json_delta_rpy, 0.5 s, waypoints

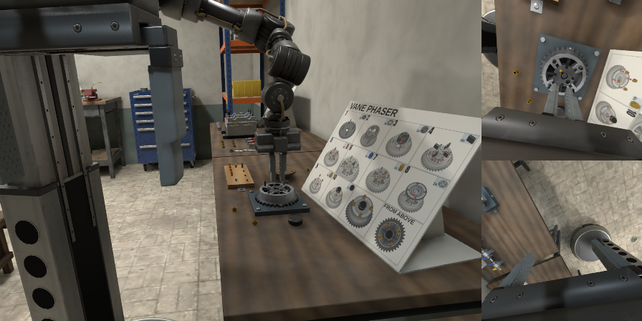R 350 -451 296, 0 0 -100, -100 -9 0, 110. L 437 142 86, 1 0 -100, 96 30 1, 13. Base. Camera 493 -627 352, -19 94 -27, 98 19 -3

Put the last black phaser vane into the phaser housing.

{"right": {"position": {"x": -0.2, "y": 0.5, "z": 0.3}}, "left": {"position": {"x": -87.9, "y": 170.5, "z": 5.6}, "rotation": {"roll": 0.1, "pitch": 0.1, "yaw": 0.0}, "grip": 0.17}, "base": {"forward": 0.1, "left": 0.0, "turn_left": 0.0}}
